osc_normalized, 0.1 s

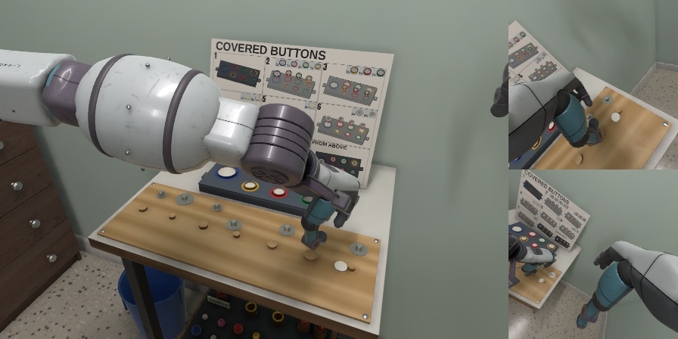R 663 -413 326, 0 0 -100, 100 0 0, 119, tips 21 -14 152, 30 130 154, 6 130 155. L 751 -230 48, 1 -2 -100, -91 42 -2, 19, tips 24 -31 133, 25 -85 135, 9 -54 92. Camera 283 -259 486, 78 28 -55, 33 -94 -1

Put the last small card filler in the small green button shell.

[0.000, 0.000, 0.000, 0.000, 0.000, 0.000, -1.00, 0.000, 0.000, 0.000, 0.000, 0.000, 0.000, 0.000, 0.000, 0.000, -0.051, -0.045, -0.042, -0.003, 0.000, 0.096, 0.68, 0.000, 0.000, 0.000, 0.000, 0.000, 0.000, 0.000, 0.000, 0.000]
